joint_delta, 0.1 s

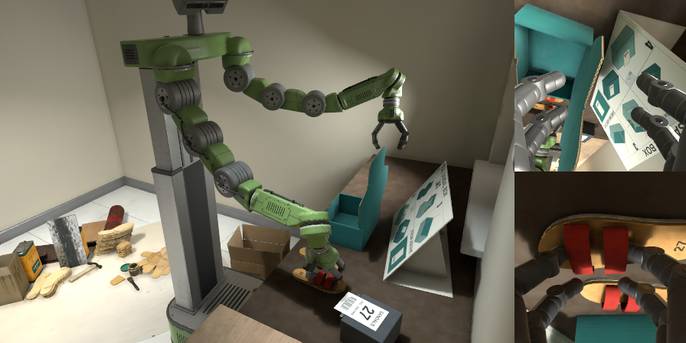R joints 14 39 0 49 58 -112 -155, 618 -234 35, 3 38 -93, -100 6 0, 45, tips 18 -34 147, 18 27 147, -18 25 147, -18 -25 147. L joints 16 60 8 46 82 -145 -112, 698 271 299, 10 -36 -93, 96 27 0, 64, tips 18 40 147, 18 -40 147, -18 -40 147, -18 40 147. Torso joints 750. Base. Camera 868 -1073 768, -45 80 -40, 88 47 -5

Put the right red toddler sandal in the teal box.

R499470540543539430563486t500502499i500496499m500498500r500502500 L500498502501502498502501t500500500i500499500m500499500r500501500 B500500500
